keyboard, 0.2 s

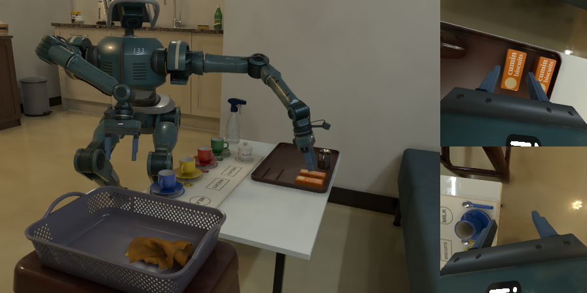R -310 421 1146, -1 94 -33, -100 0 4, 74. L 363 485 1299, 32 94 -13, -38 -1 -93, 56. Base. Camera 543, 1 31 95, 100 -4 0

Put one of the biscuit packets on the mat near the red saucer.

L> d2 f13 s1
